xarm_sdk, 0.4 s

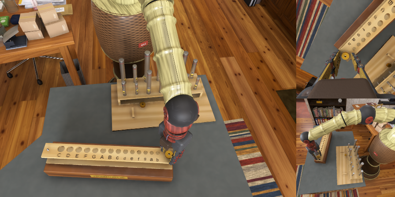R 819 -257 147, 0 0 -100, -98 -21 0, 39. Camera 1012 -478 860, -49 32 -81, 52 85 2
arm.set_servo_cartesian([819.5, -256.9, 147.2, 179.9, -0.1, -77.7])
arm.set_gripper_position(250)

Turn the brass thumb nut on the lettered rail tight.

arm.set_servo_cartesian([820.8, -257.5, 147.1, 180.0, 0.1, -24.9])
